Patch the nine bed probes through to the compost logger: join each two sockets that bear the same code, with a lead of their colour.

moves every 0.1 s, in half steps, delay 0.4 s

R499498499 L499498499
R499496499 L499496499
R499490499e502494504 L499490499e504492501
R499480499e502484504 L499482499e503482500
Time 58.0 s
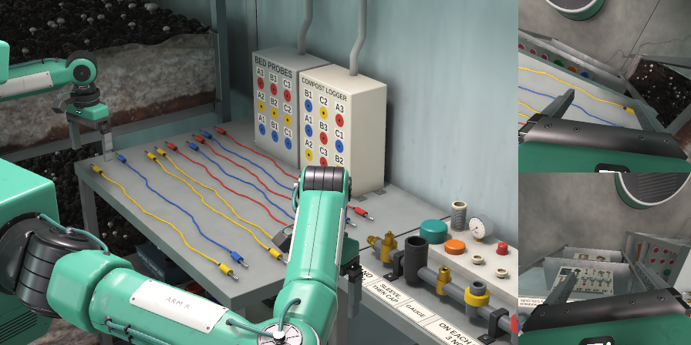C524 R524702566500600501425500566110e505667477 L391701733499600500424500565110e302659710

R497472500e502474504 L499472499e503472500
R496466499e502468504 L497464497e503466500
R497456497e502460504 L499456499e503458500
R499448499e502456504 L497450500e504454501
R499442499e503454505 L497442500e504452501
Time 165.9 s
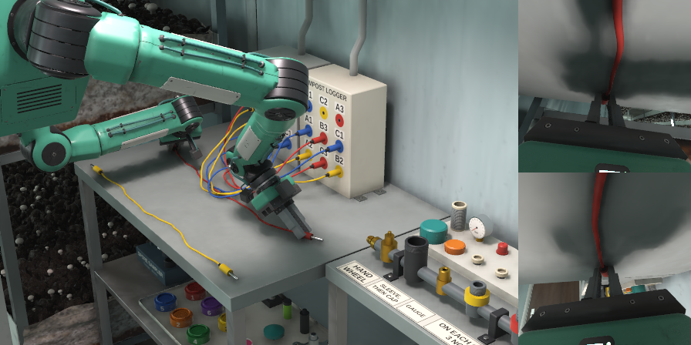C524 R520727672558571460557500582013e506626628 L432727802473570566407500462013e369688713

R500462506500484500500 L507460498500520500500
R502444510500478500500 L510440498500526500500
R502438510500474500500 L513436498500528500500
R502438515500472500500 L518436495500532500500
R503442521500472500500 L524442492500532500500e477500520
R503446527500472500500 L528446490500532500500
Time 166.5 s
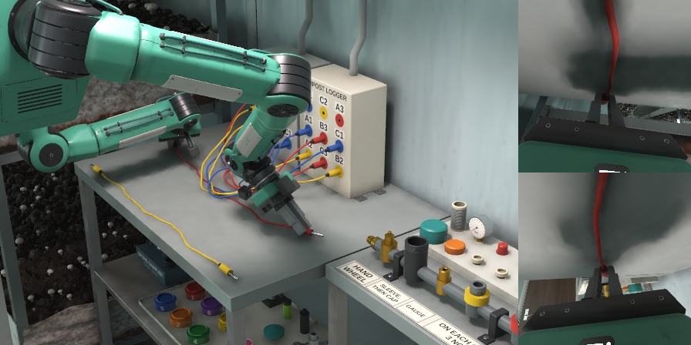C524 R520722673561571465550500586013e509621626 L434722802480570568404500471013e365689713

R502446531500472500500 L532448488500534500500
R501446535500468500500 L537448482500536500500
R501446538500466500500 L541448481500538500500
R501446544500466500500 L544448478500538500500
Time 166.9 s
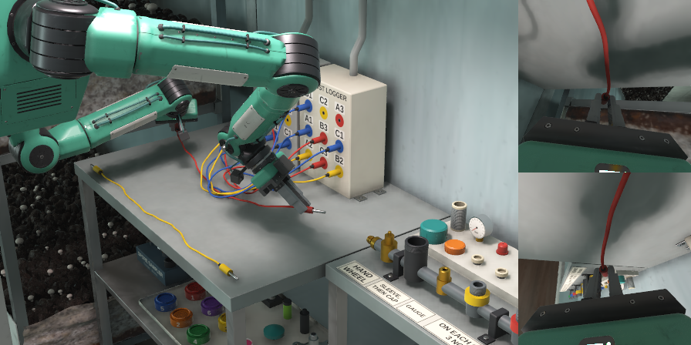C524 R520710677567571477532500595013e512610624 L438710800495571571400500493013e360689716

R501448547501466499500 L545450476500538500500
R501448547501466499500 L548450476500540500500
R500450548500464500500 L551452476500540500500
R501452549500464500500 L551454476499540499500
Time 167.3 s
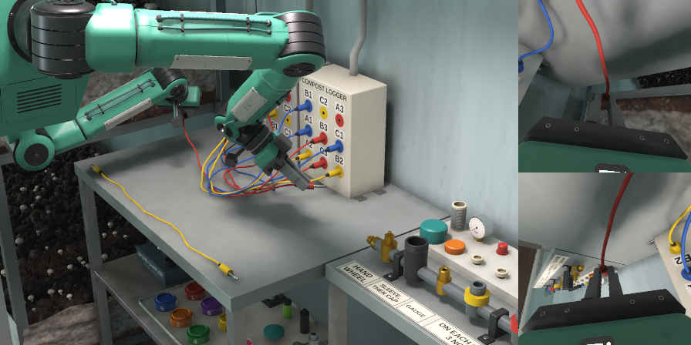C524 R521699685570571493509500600013e514600624 L446699797514571569402500520013e358689720

R503454548500466500500 L551456476499538499500
R505460545500470500500 L547460480500536500500e510486543
R505466542500472500500 L546466482500532500500e511486542
R508474539500476500500 L542472486500528500500
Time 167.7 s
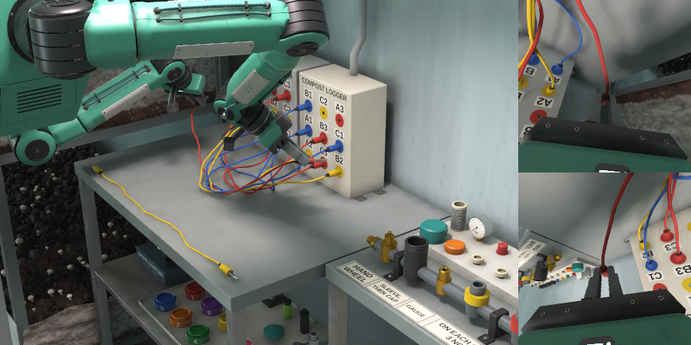C524 R521689695570571511484500599013e514591624 L456689792532571563411499546013e359687726

R512480538500478500500 L541478491499526499500
R518488540501478501500 L545486495499524499500
R522496544501480501500 L551494500501524499500
R525500544501482499500 L553500504500522500500
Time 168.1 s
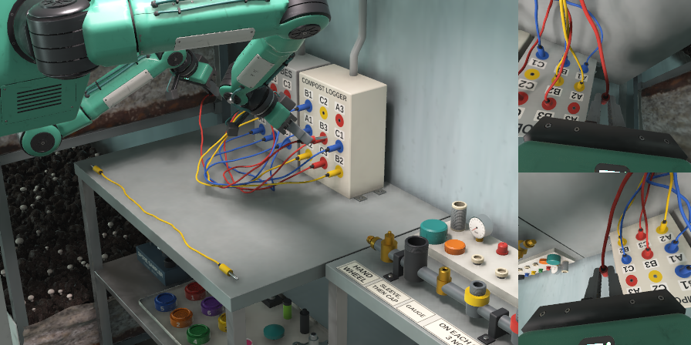C524 R522681705566571526463500593013e514585623 L467682788547571553425499567013e361684734

R522504538501484499500e499516507 L549502509500518500500
R513502522500490500500e500516503 L530502505500512500500
L510500498
hold
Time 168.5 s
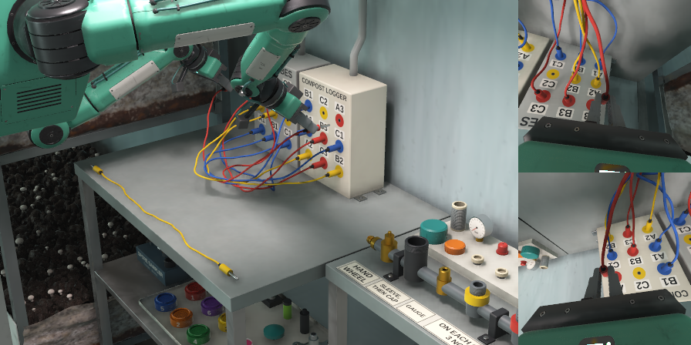C524 R527680714561571535450500587013e514584625 L477680787556571544438499579013e366682740

hold
hold
hold
hold
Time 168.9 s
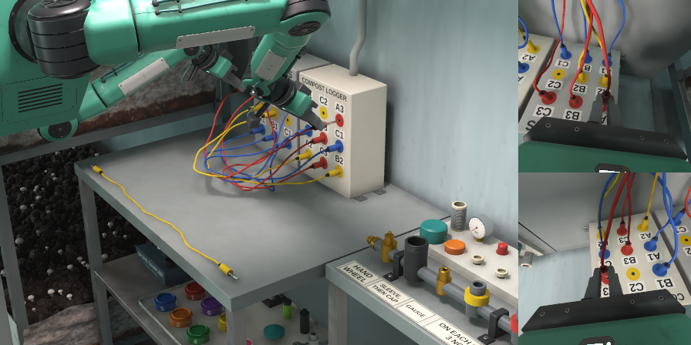C524 R530680718559571539445500584013e514585624 L482681789558571540444499583011e368680742

R500500497
hold
hold
hold
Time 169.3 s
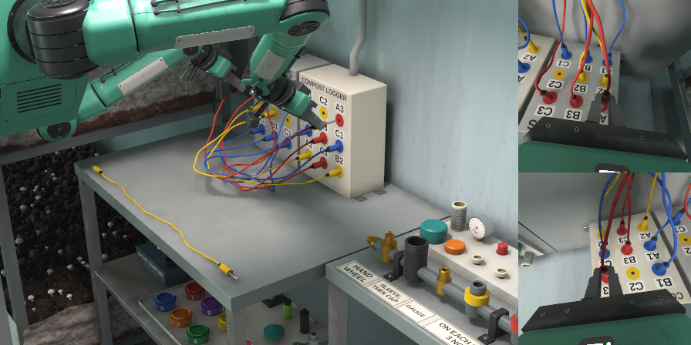C524 R529680718559571539445500584013e514585624 L482681789558571540444500583013e368680742

R500498503 L503500503491500513500
R503498505 L507502507484500526500
R509500508 L513500509488500522500
R513500509 L515500508
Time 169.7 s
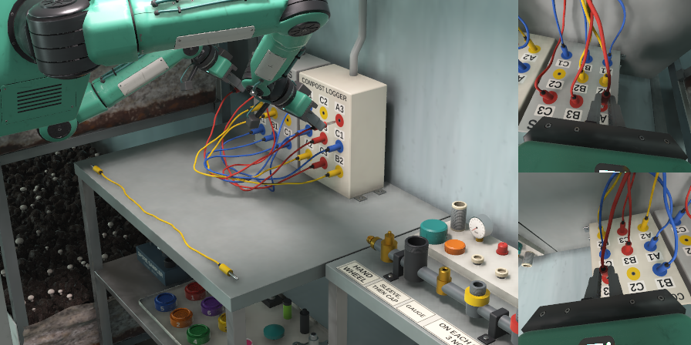C524 R530680718559571539445500584013e514585624 L482680788558571540444500583013e368680742

R516496509 L515498508
R515494508 L515496511
R510496507
L503498503
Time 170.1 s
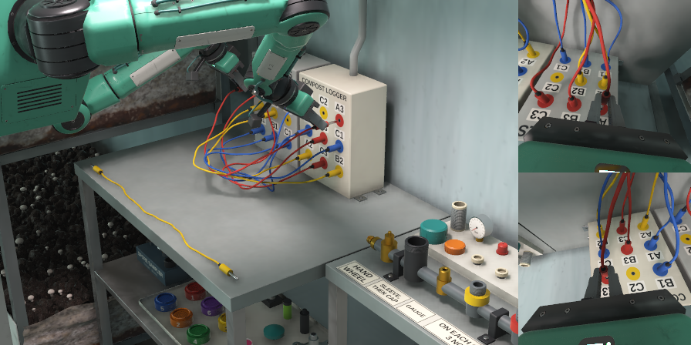C524 R532681720559571539445500584013e514586626 L485681790548581534444498583013e377676746

L500498500
hold
hold
hold
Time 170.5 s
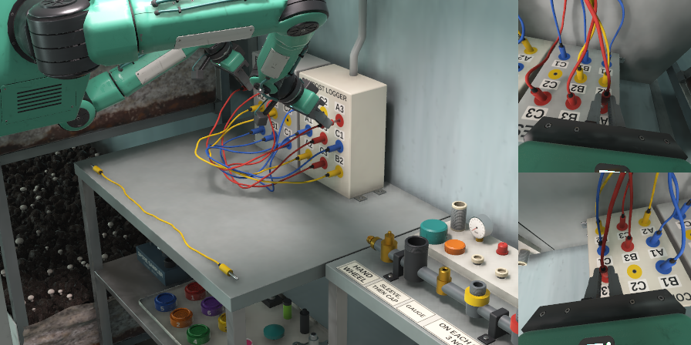C524 R534680721559571538445500584013e513586626 L487681792549580534444498583013e379675746

hold
hold
R496498499
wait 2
R510498507 L510498507
R522498514 L522498514
R530498521 L530498521
R534498525 L535500524
R534500525 L534502522
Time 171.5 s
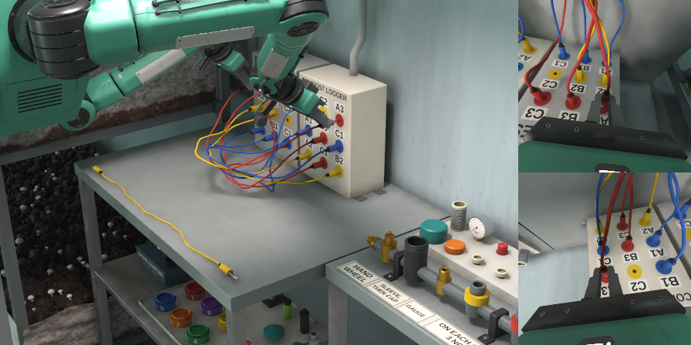C524 R534681721559571538446500584013e513586627 L487681792549580534444498583013e379675747

R535500524 L532502521
L525504517
hold
hold
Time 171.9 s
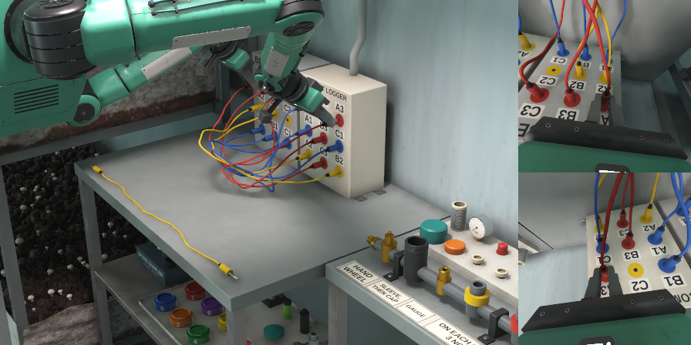C524 R537680723558572538446500584013e512587629 L491681795547582534444498583014e385672748

R506498505 L506502505
R494496497 L496500496
R493496496 L496500496
R494496497
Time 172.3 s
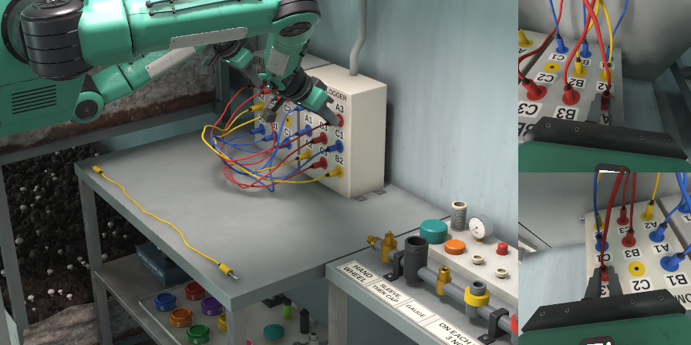C524 R539680724558572538445500584013e512587629 L492681795547582533444498583014e386671748

hold
L499500499
hold
hold
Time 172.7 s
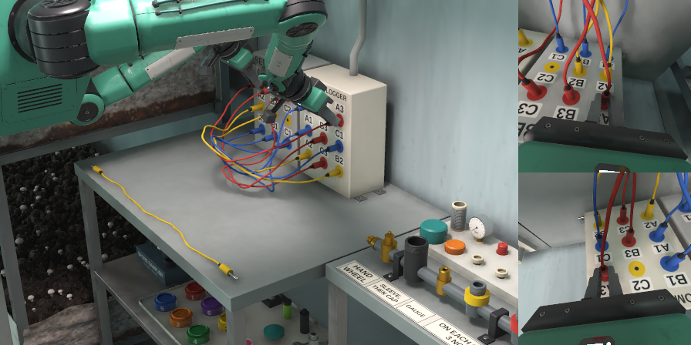C524 R539681724559571538445500584013e513587628 L492681795548581534444498583014e384673748

R497496497501500499510 L497498497500500497510
R499496499501500499515 L497496497500500497515
hold
R497496497 L496494496
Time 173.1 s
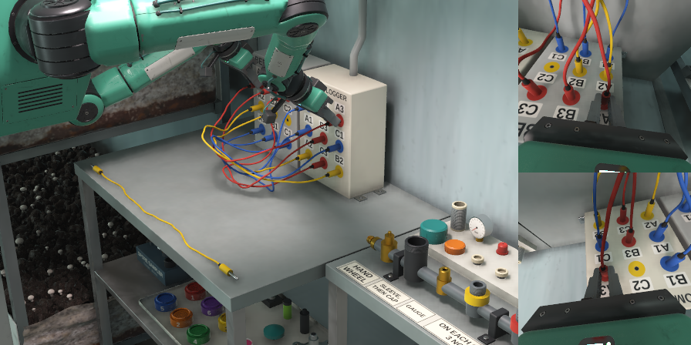C524 R539681724559571538445500584013e513587628 L492681795548581534444498583014e383673748

R482482487500502500500 L479482487500496500500
R466470472500508500500e501476493 L459472477503490500500
R447476448500520500500e501480493 L430482467504478498500
R436496427500532500500 L410502465504466498500
